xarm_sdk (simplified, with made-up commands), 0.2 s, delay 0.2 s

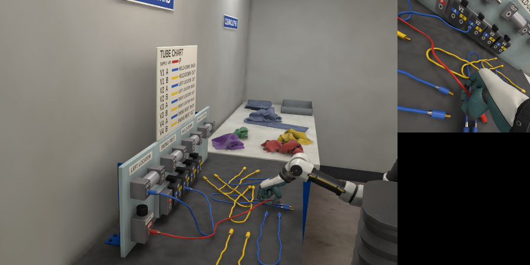R 480 -260 861, 0 7 -100, 100 0 0, 0, tips 17 39 105, 20 47 107, 7 45 63, -10 41 57, -22 41 51. Base. Camera 189 1030 1510, 41 -87 -26, -90 -43 3
arm.set_servo_cartesian([480.0, -260.3, 861.2, 179.9, -4.0, 89.8])
arm.set_gripper_position(0)
arm.move_thumb(17.1, 39.4, 105.3)
arm.move_index(20.0, 46.9, 106.6)
arm.move_middle(6.7, 44.8, 63.1)
arm.move_ring(-10.0, 41.4, 56.9)
arm.move_little(-21.6, 41.2, 51.4)
base.move(0.0, 0.0, 0.0)

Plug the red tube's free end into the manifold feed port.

arm.set_servo_cartesian([485.3, -270.9, 861.5, 179.9, -4.0, 93.0])
arm.set_gripper_position(2)
arm.move_thumb(21.4, 61.8, 88.7)
arm.move_index(25.0, 26.5, 87.2)
arm.move_middle(6.7, 45.0, 62.9)
arm.move_ring(-10.2, 42.8, 55.3)
arm.move_little(-21.3, 41.4, 51.3)
